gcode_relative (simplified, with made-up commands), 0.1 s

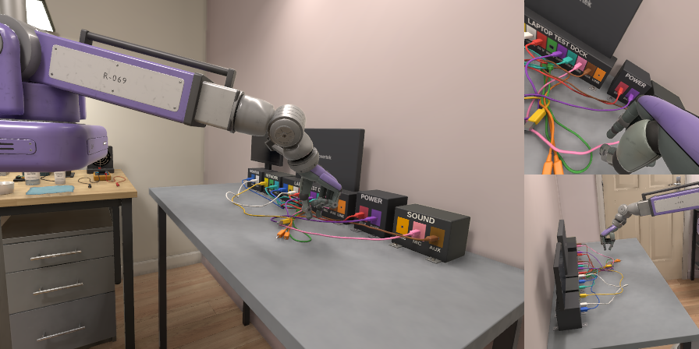R 624 -165 70, -2 14 -99, 100 10 0, 0, tips 15 38 122, 15 64 123, 6 36 86, -8 32 78, -18 32 70. Base. Camera 284 -716 248, 35 93 -14, 94 -34 5

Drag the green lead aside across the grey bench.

G91 G1 X-5.2 Y-7.1 Z-1.7 A-0.2 B0.1 C-1.2 S0.0
M100 (index) 0.9 -2.3 -0.9
